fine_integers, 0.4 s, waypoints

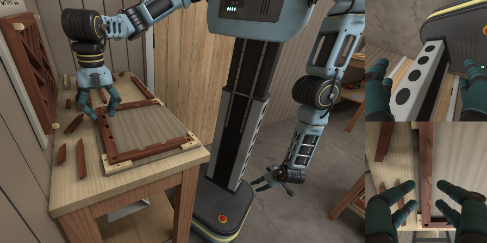R 527 -217 957, 0 0 -100, -92 40 0, 32, tips 19 -24 131, 19 24 131, -19 24 131, -19 -24 131. L 26 232 562, -51 -32 -80, 84 -37 -39, 112, tips 19 66 131, 19 -66 131, -19 -66 131, -19 66 131. Base. Camera 760 237 1220, -70 -49 -52, -60 80 6
52656,-21702,95746,17187,-26274,-44,3206,1865,-2401,13089,1857,2424,13085,-1857,2357,13086,-1857,-2354,13102,2598,23226,56198,-23681,-17379,9727,11170,1857,6604,13108,1857,-6608,13105,-1857,-6608,13105,-1857,6601,13108,0,0,0

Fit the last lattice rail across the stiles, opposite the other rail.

40042,-29869,96760,17075,-26341,-35,3221,1865,-2354,13083,1857,2352,13076,-1857,2321,13078,-1857,-2291,13092,2612,23216,56189,-23677,-17370,9743,11170,1857,6610,13104,1857,-6607,13104,-1857,-6608,13104,-1857,6614,13101,0,4,2
